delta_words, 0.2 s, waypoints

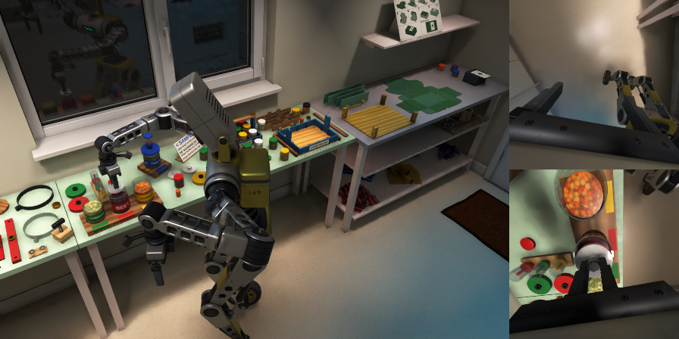R -598 1141 1334, 0 100 0, 61 0 -79, 21. L -262 972 764, 0 100 0, -4 0 100, 110. Base. Camera 1307, 1 62 79, 100 -1 0

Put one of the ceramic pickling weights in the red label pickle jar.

R down 1 tipaway 0 close 21 L right 0 B500500500
